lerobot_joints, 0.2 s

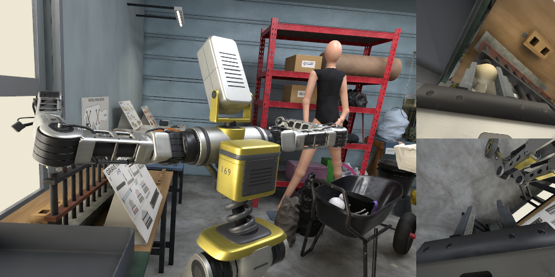R joints 77 113 -72 117 -64 94 152, 234 -435 219, -3 32 -95, -55 78 28, 45. L joints 66 105 -50 105 101 -105 84, 279 513 275, 0 0 -100, 98 -17 0, 36. Torso joints 356. Base. Camera -650 554 541, 82 -55 -17, -55 -83 7
{"right_j1.pos": 77.3, "right_j2.pos": 113.5, "right_j3.pos": -72.1, "right_j4.pos": 116.9, "right_j5.pos": -64.2, "right_j6.pos": 93.7, "right_j7.pos": 151.6, "right_grip.pos": 41, "left_j1.pos": 66.2, "left_j2.pos": 104.5, "left_j3.pos": -49.6, "left_j4.pos": 105.3, "left_j5.pos": 100.7, "left_j6.pos": -104.8, "left_j7.pos": 84.3, "left_grip.pos": 33, "t1.pos": 356.2, "forward.pos": 0.0, "left.pos": 0.0, "turn_left.pos": 0.0}

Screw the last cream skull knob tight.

{"right_j1.pos": 77.3, "right_j2.pos": 113.5, "right_j3.pos": -72.1, "right_j4.pos": 116.9, "right_j5.pos": -64.2, "right_j6.pos": 93.7, "right_j7.pos": 151.6, "right_grip.pos": 41, "left_j1.pos": 66.4, "left_j2.pos": 104.5, "left_j3.pos": -49.8, "left_j4.pos": 105.4, "left_j5.pos": 100.5, "left_j6.pos": -104.9, "left_j7.pos": 57.6, "left_grip.pos": 24, "t1.pos": 356.3, "forward.pos": 0.0, "left.pos": 0.0, "turn_left.pos": 0.0}
